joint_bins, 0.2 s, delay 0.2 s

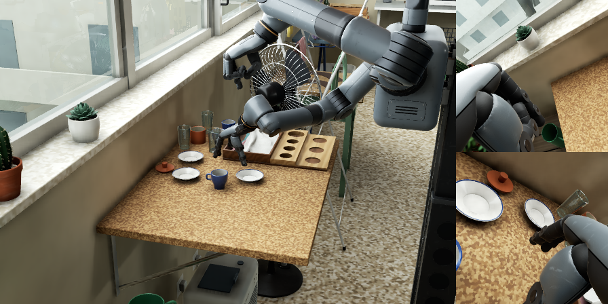R joints 34 12 -53 87 -3 -93 82, 580 -8 59, 0 -3 -100, 91 -41 1, 96, tips 17 -13 122, 29 104 124, 6 107 124, -13 40 67. L joints 107 116 -84 122 -90 76 -134, 459 313 409, 1 0 -100, -96 -27 0, 0, tips 23 -44 81, 23 -47 124, 6 -44 75, -13 -40 67. Torso joints 791. Base. Camera 91 1618 794, 27 -88 -39, -96 -29 0

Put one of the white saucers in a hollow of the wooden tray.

121 123 124 136 121 116 135 255 128 128 128 128 128 128 128 128 128 128 128 128 128 128 128 128 128 128 128 0 128 128 128 128 128 128 128 128 128 128 128 128 128 128 128 128
